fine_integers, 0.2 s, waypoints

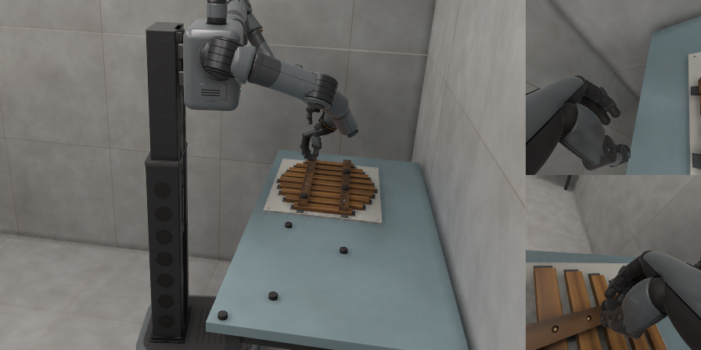R 393 176 100, 0 0 -100, -59 81 0, 16, tips 17 31 123, 25 64 124, 6 63 124, -14 42 57. L 432 433 164, 0 -1 -100, -86 -50 1, 40, tips 17 -18 124, 26 -75 124, 6 -75 125, -13 -40 66. Base. Camera 188 -1777 814, 1 93 -38, 100 0 4
39294,17600,9983,9795,-29803,5,1602,1707,3118,12310,2508,6416,12419,560,6325,12393,-1351,4234,5661,43207,43316,16355,27171,-15622,-21,4039,1654,-1818,12365,2611,-7509,12427,560,-7504,12464,-1310,-4012,6642,0,0,0

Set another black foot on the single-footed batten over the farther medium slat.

39726,19176,7566,9606,-29908,-79,100,1718,3861,12104,2507,6008,12321,560,5933,12234,-1328,4159,5701,43217,43284,16341,27167,-15623,-17,3969,1648,-1837,12365,2603,-7517,12425,560,-7557,12462,-1314,-4011,6652,-6,-1,-1
